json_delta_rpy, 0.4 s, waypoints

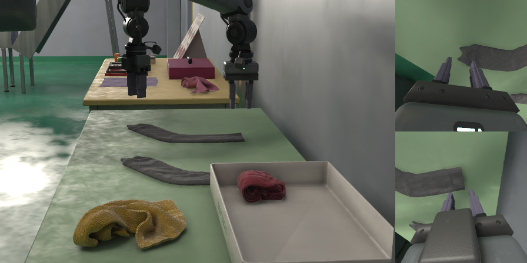R 639 -232 906, 0 0 -100, 96 -27 0, 36. L 400 41 907, 0 0 -100, 29 -96 0, 44. Base. Camera -77 -1859 1260, 33 91 -24, 94 -34 0

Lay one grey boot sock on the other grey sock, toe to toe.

{"right": {"position": {"x": 4.4, "y": 5.7, "z": -92.3}, "rotation": {"roll": 0.0, "pitch": 0.1, "yaw": -0.5}}, "left": {"position": {"x": -10.3, "y": -10.9, "z": -92.3}, "rotation": {"roll": -0.1, "pitch": -0.3, "yaw": -0.5}}, "base": {"forward": 0.0, "left": 0.1, "turn_left": 0.0}}
